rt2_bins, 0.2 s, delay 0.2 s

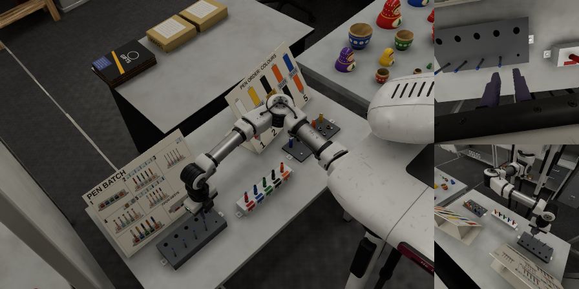R 614 321 151, 0 -1 -100, 9 -100 1, 23. Base. Camera -41 640 1362, 54 -35 -77, -66 -74 -13

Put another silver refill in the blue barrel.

0 128 129 118 128 128 128 203 128 128 128
